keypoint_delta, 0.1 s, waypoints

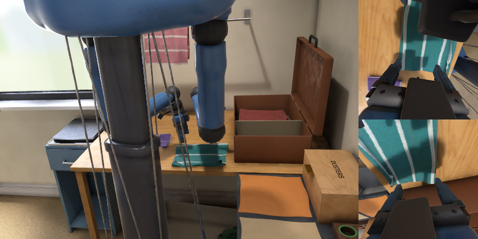R 113 658 1354, 26 97 -1, 16 -3 99, 86. L -24 658 1376, 19 98 -2, -16 1 -99, 86. Base. Camera 1516, -3 38 92, 100 8 0

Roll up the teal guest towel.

R503496526501496494501501494 L505496525499499498499500498 B500500500
